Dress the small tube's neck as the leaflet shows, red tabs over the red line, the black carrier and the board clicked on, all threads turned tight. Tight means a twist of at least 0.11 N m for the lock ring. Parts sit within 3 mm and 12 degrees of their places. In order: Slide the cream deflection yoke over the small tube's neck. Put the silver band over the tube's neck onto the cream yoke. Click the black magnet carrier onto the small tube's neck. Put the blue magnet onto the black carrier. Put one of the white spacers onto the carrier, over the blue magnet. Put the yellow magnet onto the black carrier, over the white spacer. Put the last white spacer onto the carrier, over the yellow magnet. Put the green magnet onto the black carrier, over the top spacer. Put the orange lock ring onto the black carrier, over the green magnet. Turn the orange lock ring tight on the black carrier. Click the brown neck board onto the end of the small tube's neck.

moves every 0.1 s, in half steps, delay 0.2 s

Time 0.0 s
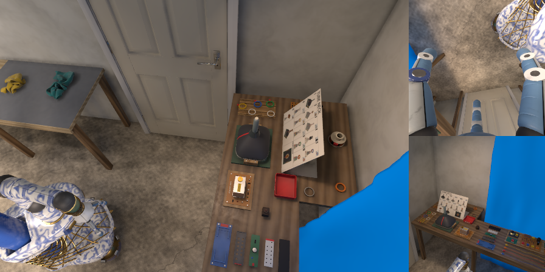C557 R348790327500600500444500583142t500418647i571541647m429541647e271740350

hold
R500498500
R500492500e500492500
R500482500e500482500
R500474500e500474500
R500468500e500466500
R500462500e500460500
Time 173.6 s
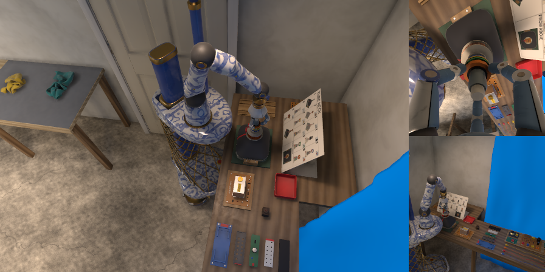C557 R545782445500600500528500404045t500470646i527516646m475516646e485664443

R496504502500566500500t500503499i495498499m503498499
R496504502500524500500t500500499i500501500m499501500
Rt500499500i501501500m499501500
Rt500499500i501501500m498501500
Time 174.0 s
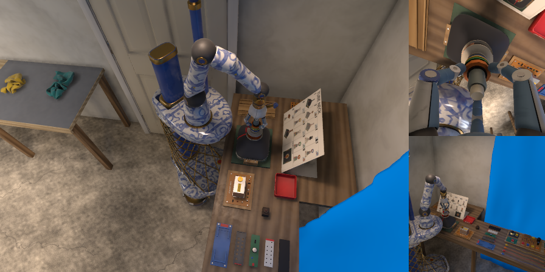C557 R545782445501600500466500406046t500469646i528515647m475516646e486663447

Rt500498500i501502500m498501500
R498502501t500498500i502502500m497501500
Rt500498500m498501500
R500500500500492500500t500499500
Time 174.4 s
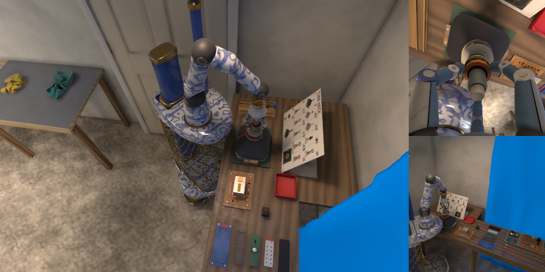C557 R545782445501600500466500406051t500467646i530517647m473517646e486663447

R500500500500452500500m499500500
R500500500500408500500t500499501m498500501e498504477
R500500500500388500500
R500500500500384500500t500499500m498500501
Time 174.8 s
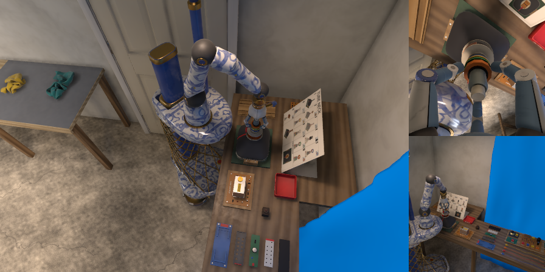C557 R545782445500600500489500401054t500466646i531518647m471518646e486663446

R500500500500382500500m499500500e495510465
R500500500500384500500
R500498500500384500500
R500498500500382500500e493518446
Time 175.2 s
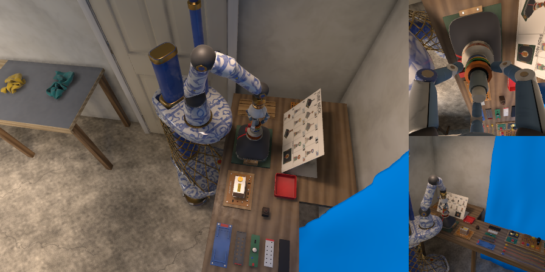C557 R545782445500600500569500428056t500464646i531518647m469518647e485665440

R500500500500384500500
R500500500500386500500
R500500500500384500500e496534434
R500500500500384500500
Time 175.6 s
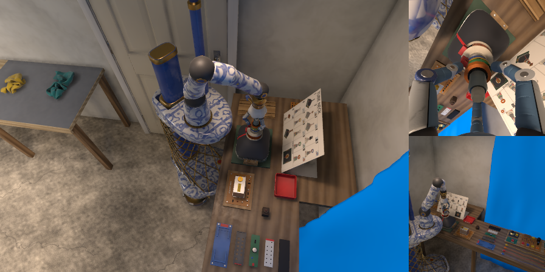C557 R545782445500600500600500506056t500464646i531518647m469518647e483668429

R499500498500384500500
R500498500500384500500e499548436
R501498502500386500500
R500500500499384498500
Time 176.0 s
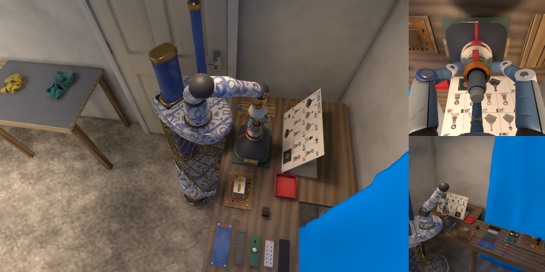C557 R544782445500600500560500580056t500464646i531518647m469518647e482676415

R500500500499386498500e504552447
R500500500498386501500
R502500499498386501500
R500500500499384498500e507554462
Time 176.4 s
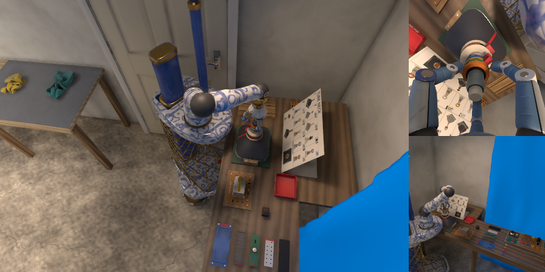C557 R544782445500600501478500597056t500464646i531518647m469518647e483687402

R500500500499384498500
R500500500499384498500e510554469
R500500500498384501500
R500500500498392501500e512546477
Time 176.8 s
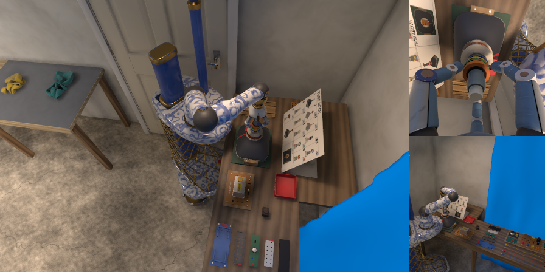C557 R545782445500600500411500546056t500464646i531518647m469518647e484699394

R500500500500434500500
R500500500499476498500
hold
hold
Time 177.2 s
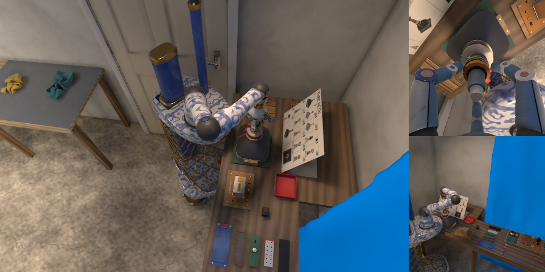C557 R545782445500600500401500486056t500464646i531518647m469518647e487708389

Rt500502500i497498500m502498500
Rt500504500i495497500m504497500
Rt500504500
Rt500504500i495497500m504498500
Rt500499500i499500500m501499500
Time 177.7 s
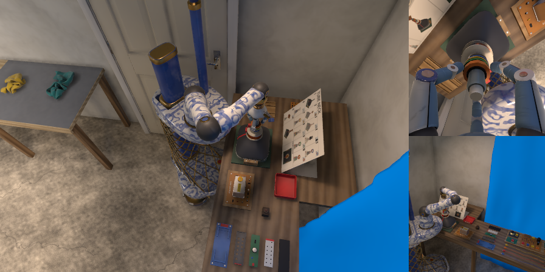C557 R545782445501600500401500485052t500466646i529517647m471517646e486708389

Rt500506498i492495497m508496497
Rt500512496i484491493m515491494
Rt500517494i478487490m521488491
R500498500501508502500i479488491
R500500500501546502500
R501500502500588500500t500510497i486492495m513493495e494466516
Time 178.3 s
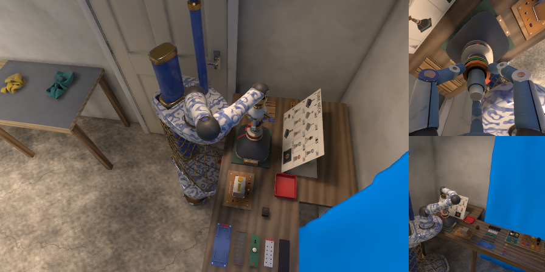C557 R545782445501600500401500485045t500469646i526515646m474515646e486708389

R501506502500610500500t500503499i492495497m508496497
R503506501502616499500t500504499i491495497m510496497
R500506500502616499500t500505499i489494496m511495496
R500506500500614500500t500506498i488494495m512494495e493452534
